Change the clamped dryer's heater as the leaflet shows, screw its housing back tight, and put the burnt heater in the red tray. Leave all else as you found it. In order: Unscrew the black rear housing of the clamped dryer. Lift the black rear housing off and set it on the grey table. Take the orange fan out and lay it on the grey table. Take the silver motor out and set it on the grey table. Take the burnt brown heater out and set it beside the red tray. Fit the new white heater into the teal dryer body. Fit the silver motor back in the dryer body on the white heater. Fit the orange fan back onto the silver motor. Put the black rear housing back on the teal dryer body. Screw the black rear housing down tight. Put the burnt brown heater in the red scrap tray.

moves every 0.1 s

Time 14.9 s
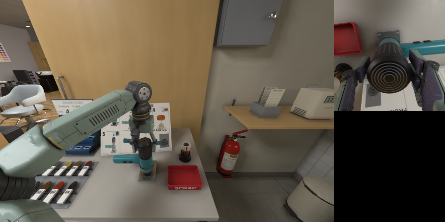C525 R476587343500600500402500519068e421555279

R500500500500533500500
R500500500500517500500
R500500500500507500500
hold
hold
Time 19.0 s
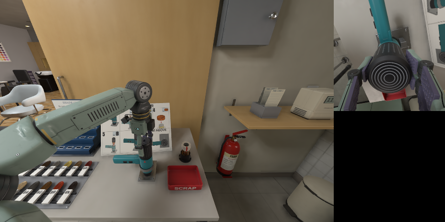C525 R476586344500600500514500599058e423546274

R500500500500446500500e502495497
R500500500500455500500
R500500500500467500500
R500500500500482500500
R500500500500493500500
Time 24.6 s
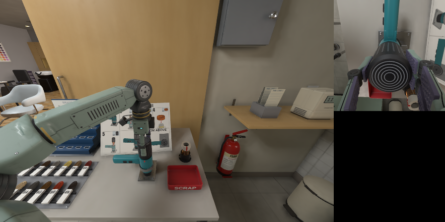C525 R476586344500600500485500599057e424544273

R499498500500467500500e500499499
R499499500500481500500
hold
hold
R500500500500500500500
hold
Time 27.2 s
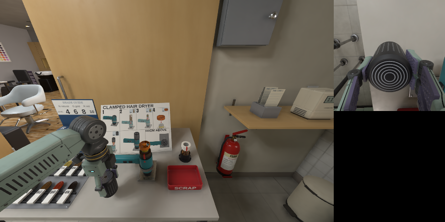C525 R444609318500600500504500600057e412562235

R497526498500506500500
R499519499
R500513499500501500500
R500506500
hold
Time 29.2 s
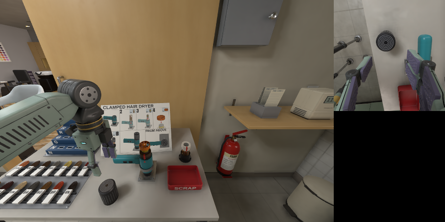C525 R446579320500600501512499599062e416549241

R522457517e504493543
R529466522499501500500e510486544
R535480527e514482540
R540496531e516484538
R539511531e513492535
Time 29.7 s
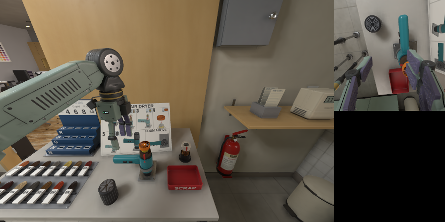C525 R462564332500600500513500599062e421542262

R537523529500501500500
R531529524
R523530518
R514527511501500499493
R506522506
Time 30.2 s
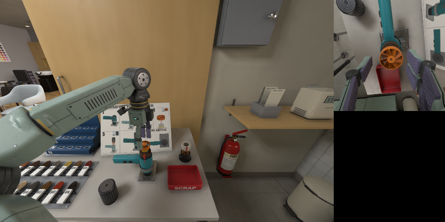C525 R476577343500600499514501599062e425543275

R501515501
R500507500
hold
hold
R500500500500500500486
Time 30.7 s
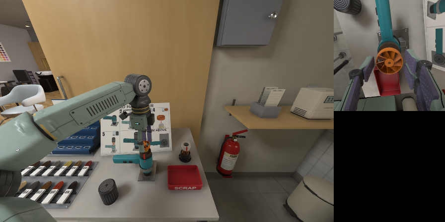C525 R476581344500600500514500599055e424545275

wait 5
R500500500500500500495
hold
hold
hold
hold
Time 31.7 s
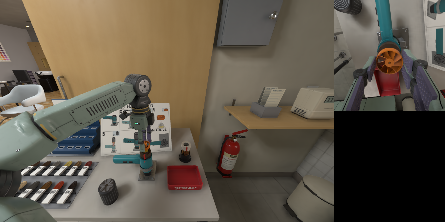C525 R476581344500600500514500599045e424545275

R500488500
R499476498
R496473488
R491480477500501500500
R487496467e487506472
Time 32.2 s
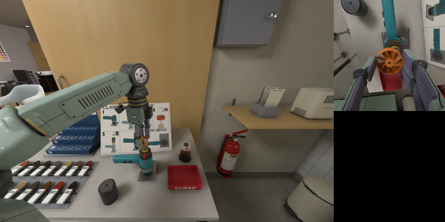C525 R475572339500600500514500599045e424541270

R484513460500501500500e481516466
R485531463e479524466
R488543469499501500500
R491550477
R493553483499501500500
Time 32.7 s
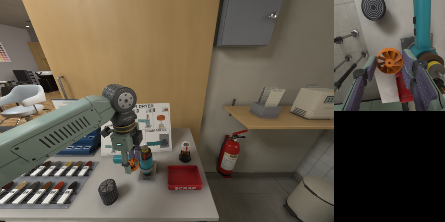C525 R468588322500600501516499599045e415553254

R495555488
R497554491500501500500e490531490
R498549494
R499543497500501500500
R499536498
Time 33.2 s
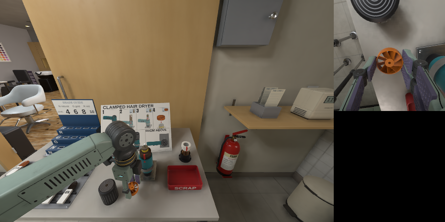C525 R467615318500600500517500599045e410567249

R500529499
R500520500
R500513500
R500507500
hold
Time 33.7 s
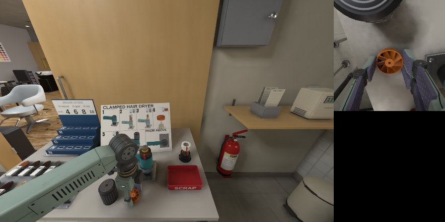C525 R466625317500600500517500598045e409572248

hold
R500500500
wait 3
R500500500500500500510
R500500500500500500508
hold
hold
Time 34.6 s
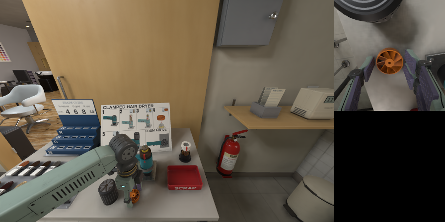C525 R466625317500600500517500598053e409572248

R500495500500500500508
R500483500500501500500
R500468501
R501455504
R502448506500501500483
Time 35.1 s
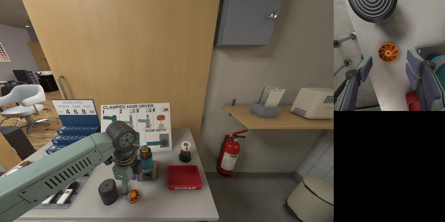C525 R467610318500600500518500598061e410565249

R503446508e508475512
R505444512
R507446515500501500500
R508449519
R509451523
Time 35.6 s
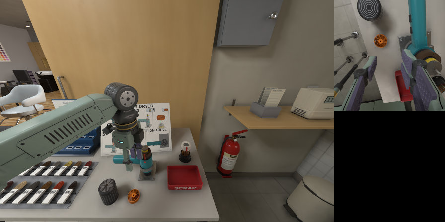C525 R470582326500600500520500598045e416551257

R510454528500501500500
R512465532e519479534
R513482533e516488533
R511505530
R508524523500501500500
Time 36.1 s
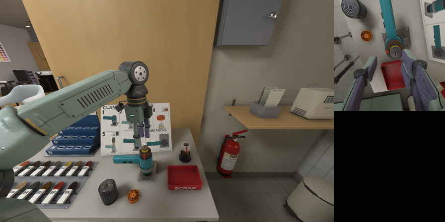C525 R475573341500600500521500598045e424542272

R504535513
R502537506501501500492
R501529502501500500500
R500518501
R500508500
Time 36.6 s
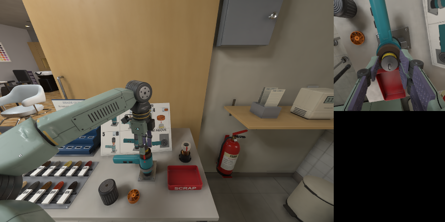C525 R476587344500600500522500598037e422548275

hold
hold
R500500500500500500486
hold
hold
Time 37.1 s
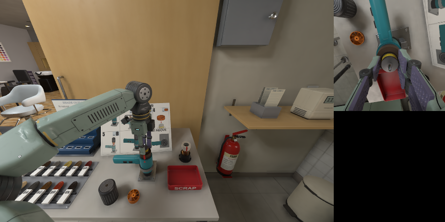C525 R476587344500600500522500598028e422548275

hold
hold
hold
R500500500500500500494
hold
hold
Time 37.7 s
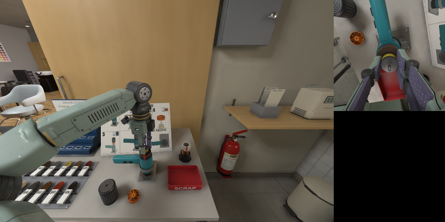C525 R476587344500600500522500598027e422548275

hold
hold
R500486500
R501473497
R504470488
R507478477500501500500
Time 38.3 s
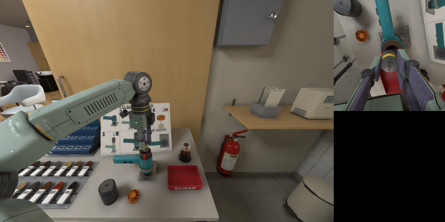C525 R477578341500600501522499598027e424544274

R511496466e494500482
R513516459499501500500e488509479
R512534461499501500500
R510544467
R508551475499501499500
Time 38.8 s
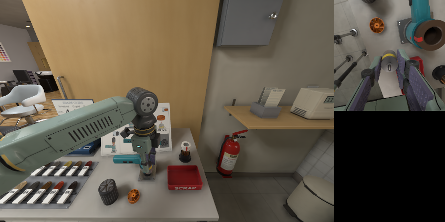C525 R483591322499600500524500597027e419548264

R506554481
R504550488500501500500e490522497
R502545493500501500500e492521500
R501538496e494517501
R500530498500501500500e496512501
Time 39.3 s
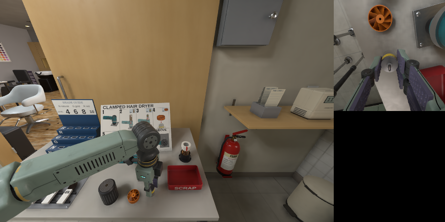C525 R485615317500600500525500597027e414558262

R500521499e497509501
R501514500
R500506500
R500502500
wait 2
R500500500
hold
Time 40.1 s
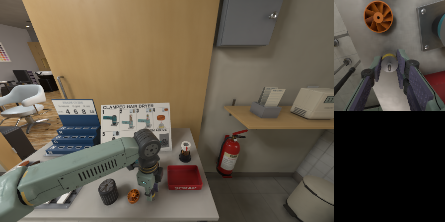C525 R485620317500600500526500597027e413561262

hold
hold
R500500500500500500510
R500500500500500500509
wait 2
R500495500500500500508
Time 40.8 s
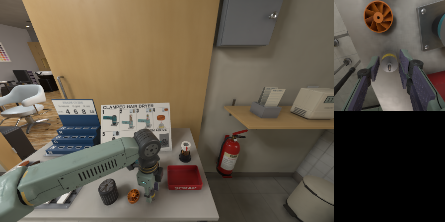C525 R485620317500600500526500597036e413561262

R500483500500502500500
R499468501500504500500
R499455503500506500500
R498448506500508500521
R497446510500509500500e507486508
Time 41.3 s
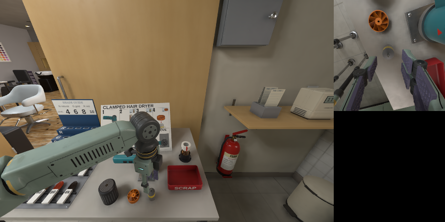C525 R484602318500600501534500594047e415554262

R495446516499509500500
R493452525499509500500
R490463533500509500500
R487481542500508500500
R486500543500507500500
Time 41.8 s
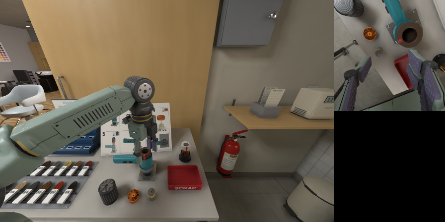C525 R480581332501600500548500588065e420549271

R488516537500507501500
R492525526501506501491e499517517
R496524513
R498519505501502500500
R500509500
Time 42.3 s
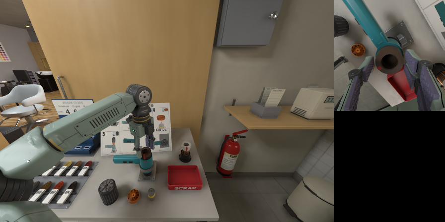C525 R476590344500600500555500584056e420555278

hold
hold
R500500500500500500486
hold
hold
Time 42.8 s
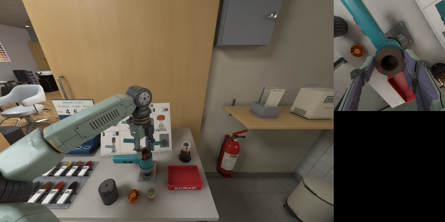C525 R476591344500600500555500583050e420556278

hold
hold
hold
R500500500500500500492
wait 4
R500487500
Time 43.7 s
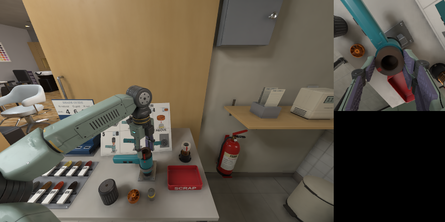C525 R476591344500600500555500583049e420556278

R500471500
R500456500
R500450500
R501456501
R504466502
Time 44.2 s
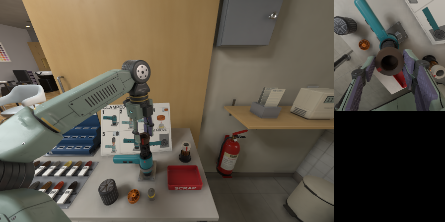C525 R477569344500600500555500583049e425545279

R515480509e515488515
R527490518e520490525
R537504524e523493531
R542516527e523498532
R539529524e518505530
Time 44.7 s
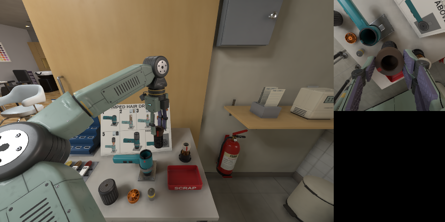C525 R493569354500600500555500583049e435541291

R533538521
R525546516
R519550512
R512549508
R507543505
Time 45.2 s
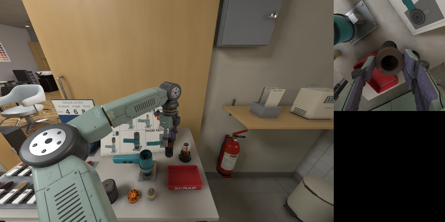C525 R503593361500600500555500583049e438548301

R503535502
R502528501
R500520500
R500514500
R500506500
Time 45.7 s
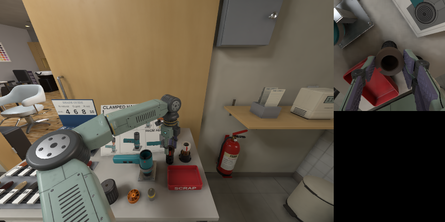C525 R504605362500600500555500583049e436554302

R500502500
hold
hold
R500501500500500500510
R500501500500500500508
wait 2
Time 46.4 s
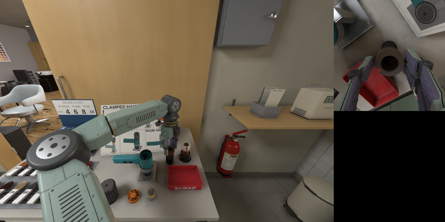C525 R504605362500600500555500583057e436554302

R502493500500500500508
R505483501e506495503
R515476504e514491509
R529475508e525488517
R539482511e532489522
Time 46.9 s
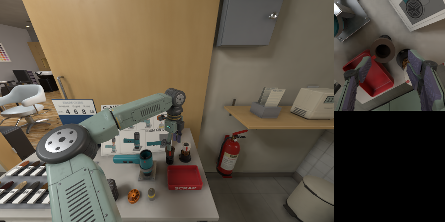C525 R511597363500600500555500583065e442551306

R542492512
R535502511
R523510507
R512511504
R504506501
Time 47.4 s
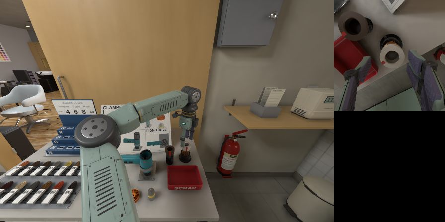C525 R526597368500600500555500583065e454550315

R501501500
hold
hold
R500507502
R501514504500500500491
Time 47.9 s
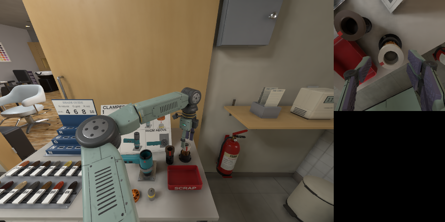C525 R526599368500600500555500583065e454550315

R501516503
R500513501
R500507500
hold
R500500500
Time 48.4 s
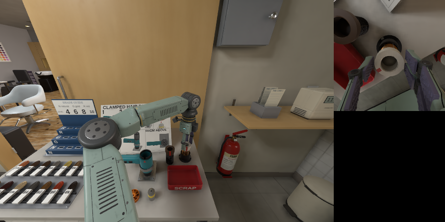C525 R526604369500600500555500583056e454553316

R500500500500500500486
hold
R500500500
hold
hold
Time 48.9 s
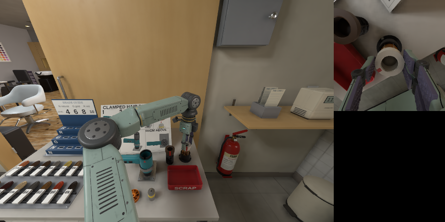C525 R526604369500600500555500583049e454553316

hold
R500500500500500500492
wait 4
R500486500
R500471500
R498456499
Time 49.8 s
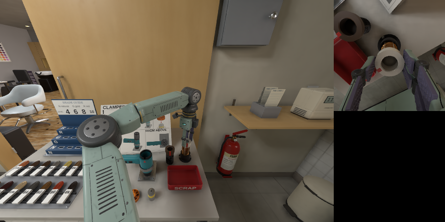C525 R526596369500600500555500583049e454550315

R495450497
R484450492
R473457486e487485482
R462464481e477490477
R458471479
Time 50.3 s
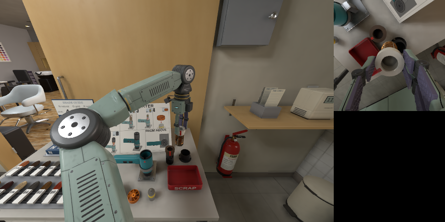C525 R513573363500600501555499583049e451541307

R454478477
R452483476
R450488475
R450492475
R452497476
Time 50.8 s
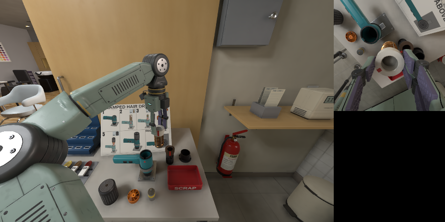C525 R488566350500600501555499583049e434541290

R456502478e474513472
R468508484
R479512490
R491508496
R497503499
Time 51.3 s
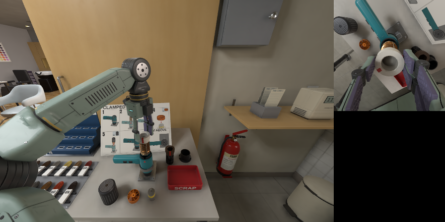C525 R476569344500600500555500583049e425546280

hold
hold
R500508500
R500516500
R500523500
R500525500
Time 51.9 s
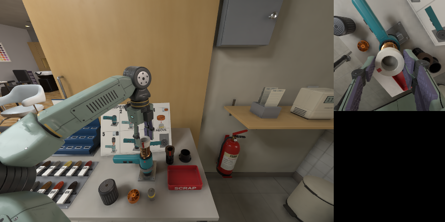C525 R476577344500600500555500583049e424549279

R500526500
R500525499
R500520499
R500514500
R500508500
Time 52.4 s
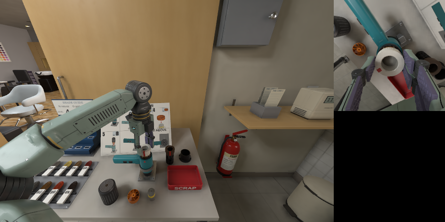C525 R476587344500600500555500583049e421554278

hold
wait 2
R500500500
R500502500
R500504500
R500505500
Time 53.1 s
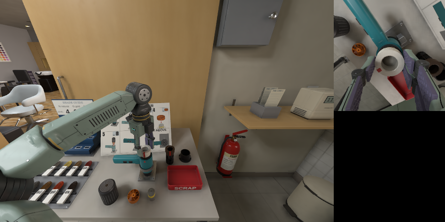C525 R476588344500600500555500583049e420555278

R500505500
R500505500
R500505500
R500505500
R500504500
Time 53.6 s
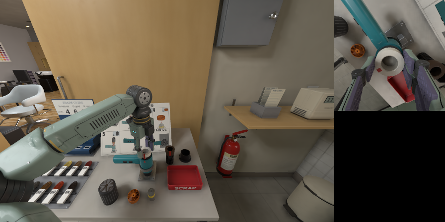C525 R476591344500600500555500583049e420556278

hold
hold
R500501500500500500510
R500501500500500500508
hold
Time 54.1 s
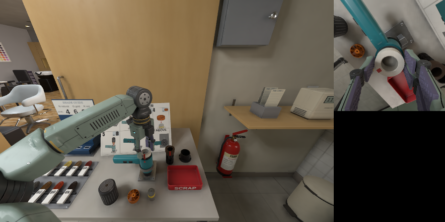C525 R476591344500600500555500583056e420556278

hold
R500494499500500500508
R500483499500499500500e503494501
R503475491500497500500e504489498
R507475479500494500500
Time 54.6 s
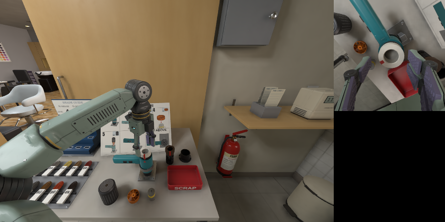C525 R477584341500600500553500585065e421554278

R511485465500492500479
R514500456500491500500
R515518456499490500500
R512534463499489500500
R508544473499489499500e490514483
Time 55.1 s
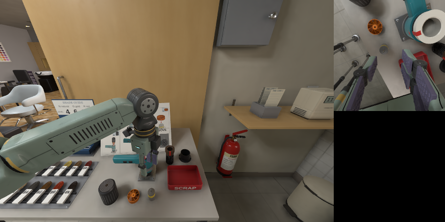C525 R484591321499600501537500593044e418551265

R505548482499490499500e490518489
R503543490499492499500
R502533495500494500500
R501520498500496500500
R500508500
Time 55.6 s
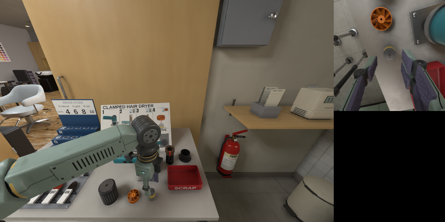C525 R485608317500600500526500597044e415557262

hold
hold
hold
R499508500
R499517500
R499522500
